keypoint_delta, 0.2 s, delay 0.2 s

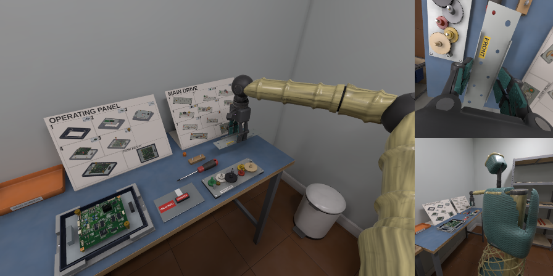R 139 490 713, 0 100 1, -51 -1 86, 54. Base. Head -20 35. Camera 605, 0 58 81, 100 0 0

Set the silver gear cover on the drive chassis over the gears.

R481501399495499508503500489 B500500500
